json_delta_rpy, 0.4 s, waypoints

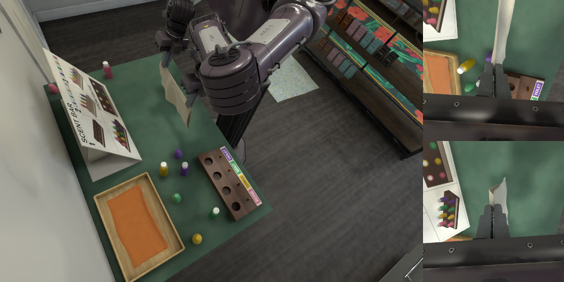R 286 -83 237, 29 2 -96, -96 -2 -29, 2. L 283 118 236, 29 1 -96, -96 -2 -29, 2. Base. Camera 557 556 909, -35 -35 -87, -86 48 15

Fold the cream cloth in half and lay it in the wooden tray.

{"right": {"position": {"x": -0.2, "y": 0.2, "z": 0.2}, "rotation": {"roll": -0.1, "pitch": -0.1, "yaw": 0.0}, "grip": 0.00}, "left": {"position": {"x": -0.2, "y": 1.1, "z": -0.1}, "rotation": {"roll": 0.1, "pitch": -0.1, "yaw": 0.0}, "grip": 0.00}, "base": {"forward": 5.6, "left": 116.1, "turn_left": -0.6}}
